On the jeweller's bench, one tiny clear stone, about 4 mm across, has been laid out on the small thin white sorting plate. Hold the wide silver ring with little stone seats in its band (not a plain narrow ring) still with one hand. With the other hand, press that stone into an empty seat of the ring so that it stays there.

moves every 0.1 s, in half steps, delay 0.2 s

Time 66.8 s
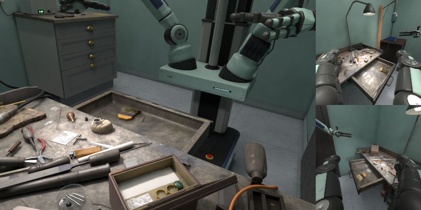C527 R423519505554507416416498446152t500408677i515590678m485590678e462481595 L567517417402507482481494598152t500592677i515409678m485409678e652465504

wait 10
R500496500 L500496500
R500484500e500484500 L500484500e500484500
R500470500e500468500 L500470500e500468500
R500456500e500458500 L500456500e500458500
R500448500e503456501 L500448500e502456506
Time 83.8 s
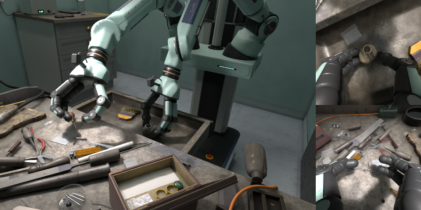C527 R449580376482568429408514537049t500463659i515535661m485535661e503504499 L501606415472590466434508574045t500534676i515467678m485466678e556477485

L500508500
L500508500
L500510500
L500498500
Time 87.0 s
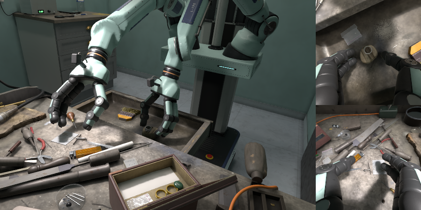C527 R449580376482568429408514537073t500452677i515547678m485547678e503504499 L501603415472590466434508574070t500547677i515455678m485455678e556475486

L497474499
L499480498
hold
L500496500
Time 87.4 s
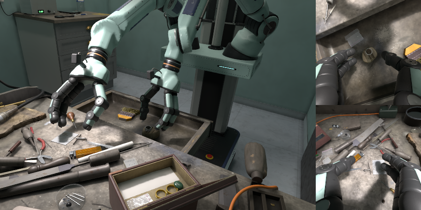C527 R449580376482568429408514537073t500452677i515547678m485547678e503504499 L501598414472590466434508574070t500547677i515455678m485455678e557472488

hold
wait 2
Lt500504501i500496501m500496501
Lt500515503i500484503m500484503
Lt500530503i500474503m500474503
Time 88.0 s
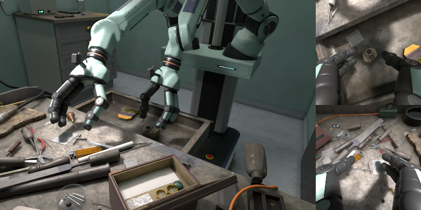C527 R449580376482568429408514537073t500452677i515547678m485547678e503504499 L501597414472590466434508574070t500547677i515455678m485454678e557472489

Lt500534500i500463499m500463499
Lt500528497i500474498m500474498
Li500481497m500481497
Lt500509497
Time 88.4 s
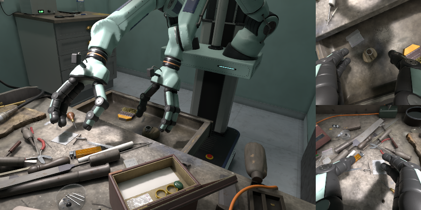C527 R449580376482568429408514537073t500452677i515547678m485547678e503504499 L501597414472590466434508574136t500580680i515422681m485422681e557472489

Lt500504499m500496499
Lt500500499i500500499m500500499
L499500498501500497500t500495500i500504500m500504500
L499500498503500497500t500492500i500507500m500507500
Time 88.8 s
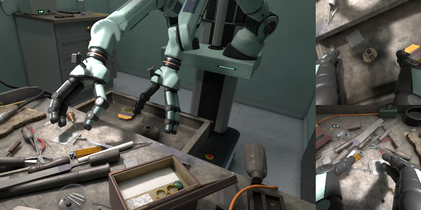C527 R449580376482568429408514537073t500452677i515547678m485547678e503504499 L501597414472590466434508574152t500592677i515410678m485410678e557472489

L497498499505502496500t500490500i500509500m500510500
L497498499506504493500t500490500i500510500m500510500
L499500496506504493500t500491500i500511500m500510500
L497500497506502493500t500493500i500511500m500510500
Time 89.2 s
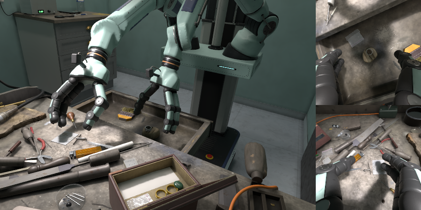C527 R449580376482568429408514537073t500452677i515547678m485547678e503504499 L500597414475592469435508576136t500580677i515421678m485421678e556473489

L499500496508502493500t500495500i500511500m500511500
L497500499508504493500t500495500i500511500m500511500
L497498497506504493500t500494500i500511500m500511500
L497498497506502493500t500493500i500511500m500511500
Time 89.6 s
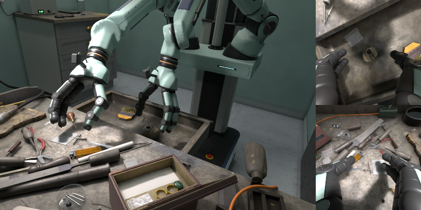C527 R449580376482568429408514537073t500452677i515547678m485547678e503504499 L500597414479594475437507577115t500572677i515434678m485434678e554476488

L497500497506502493500t500492500i500511500m500512500
L499500498506504493500t500491500i500511500m500512500
L499500496509504495500t500491500i500511497m500512497
L497500497509502495500t500491499i500512491m500511491
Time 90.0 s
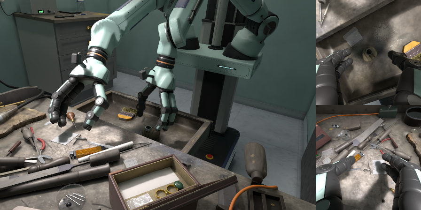C527 R449580376482568429408514537073t500452677i515547678m485547678e503504499 L500597413483596479439506579092t500563677i515447678m485448678e553479487

L497500497506502493500t500491500i500512487m500511487
L497500499506504493500t500491500i500510485m500510485
L497500499506504493500t500491496i500509490m500510490
L497500497506502493500t500490490i500509495m500510495
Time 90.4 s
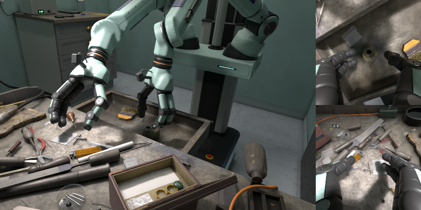C527 R449580376482568429408514537073t500452677i515547678m485547678e503504499 L499597413487598485441505581066t500552677i515464665m485463665e552482485

L497500497508502493500t500490486i500503499m500503499
L499500496508504493500t500490486i500504500m500503500
L499500496506504493500t500490491i500503500m500502500
L497500499507502495500t500491496
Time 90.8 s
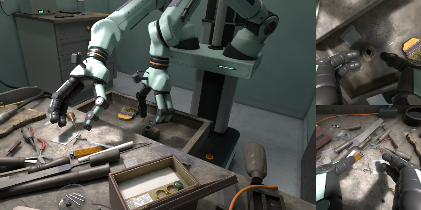C527 R449580376482568429408514537073t500452677i515547678m485547678e503504499 L499597412492599490443503582045t500538663i515470660m485471660e551487483

L497500497507502495500t500500503
L497500497506504493500t500503503i500503499m500503499
L497500497508504493500t500504499i500500499m500501500
L497500497508504493500t500499497i500499500
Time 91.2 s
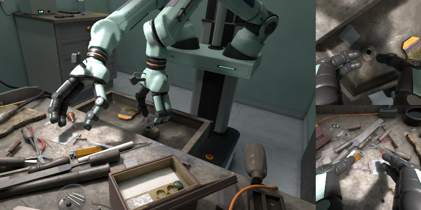C527 R449580376482568429408514537073t500452677i515547678m485547678e503504499 L498597412496600495445502584038t500533661i515473660m485473660e550492480

L499502496i500499500m500499500
L497500499503502497500t500498499
Lt500497500
hold
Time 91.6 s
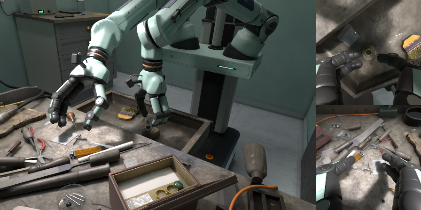C527 R449580376482568429408514537073t500452677i515547678m485547678e503504499 L498597411500600499447501585037t500533658i515473660m485473660e550498478

Lt500496499i500502499m500502499
Lt500497500i500500501m500500501
Lt500499500i500499500m500499500
Lt500499501i500499501m500499501
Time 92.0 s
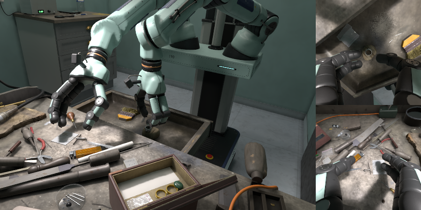C527 R449580376482568429408514537073t500452677i515547678m485547678e503504499 L498597411500600500447500585032t500529658i515474660m485474660e550498477

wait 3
L500508500
L500516500
L500524500502502499500
L500526500
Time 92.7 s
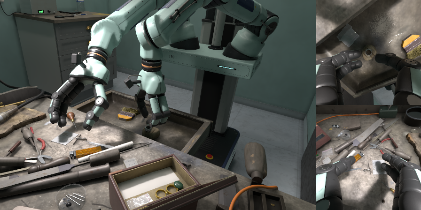C527 R449580376482568429408514537073t500452677i515547678m485547678e503504499 L498598411500600500447501585033t500528659i515473660m485473661e550499477

L500528500500502500500
L500526500
L500520500500502500500
L500514500
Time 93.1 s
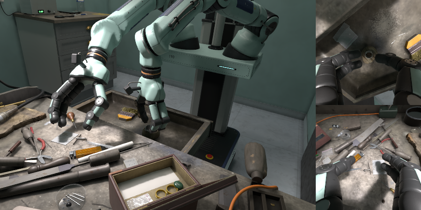C527 R449580376482568429408514537073t500452677i515547678m485547678e503504499 L498605411501600500448500586033t500528659i515473660m485473661e549503476

L500508500
hold
hold
hold
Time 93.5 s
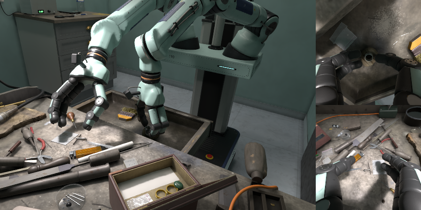C527 R449580376482568429408514537073t500452677i515547678m485547678e503504499 L498607411501600500449500586033t500528659i515473660m485473661e549505476

Lt500496500i500504500m500504500
Lt500495500i500505500m500506500
Li500505500
Lt500497500i500505500m500506500
Lt500498500i500505500m500506500
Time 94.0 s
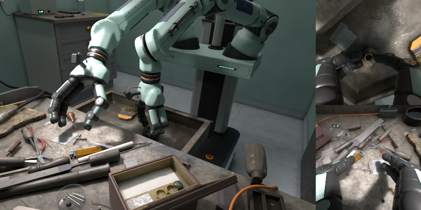C527 R449580376482568429408514537073t500452677i515547678m485547678e503504499 L498607411501600500449500586025t500524659i515476660m485477661e549505476

Lt500497500i500505500m500506500
Lt500497500i500505500m500506500
Lt500496500i500505500m500506500
Lt500496500i500505500m500506500
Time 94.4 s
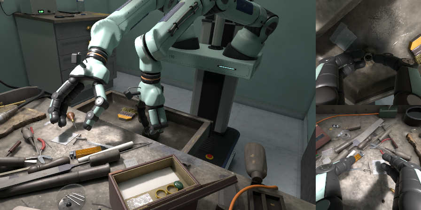C527 R449580376482568429408514537073t500452677i515547678m485547678e503504499 L498607411501600500449500586015t500521659i515483660m485484661e549505476

Lt500500499i500501499m500501499
L500502500t500498498i500502498m500502498
L500504500t500496496i500504497m500503497
Lt500494496i500505497m500505497
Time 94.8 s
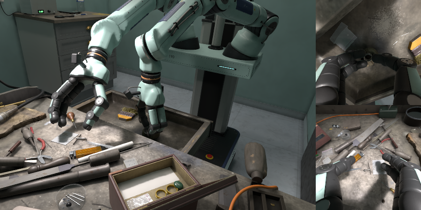C527 R449580376482568429408514537073t500452677i515547678m485547678e503504499 L498607411501600500449500586012t500520659i515485660m485487660e549505476

L501502502t500494497i500505498
Li500506498m500505498
hold
L500504500
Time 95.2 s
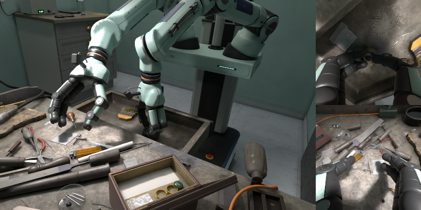C527 R449580376482568429408514537073t500452677i515547678m485547678e503504499 L498607411501600500449500586010t500519658i515485660m485487660e549504476

hold
L501502502
hold
hold
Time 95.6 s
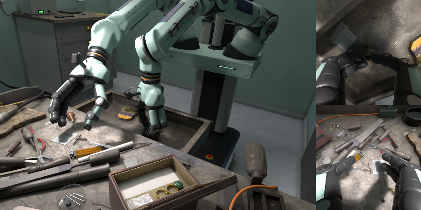C527 R449580376482568429408514537073t500452677i515547678m485547678e503504499 L498607411501600500449500586010t500519658i515485660m485487660e549505476

hold
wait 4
L500504500
hold
L500502500
